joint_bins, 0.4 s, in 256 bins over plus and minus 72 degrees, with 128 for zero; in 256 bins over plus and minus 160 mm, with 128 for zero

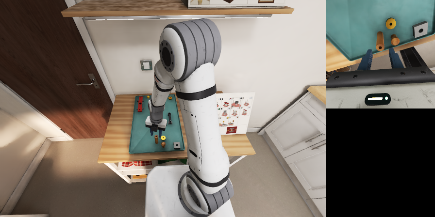R joints -26 25 134 14 30 29, 358 176 978, -17 5 -98, -27 -96 0, 40. Torso joints 610. Base. Head -2 50. Camera 1 147 1638, 65 -2 -76, -4 -100 0

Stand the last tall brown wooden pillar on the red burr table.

128 134 128 131 122 125 92 128 128 128 128 128 128
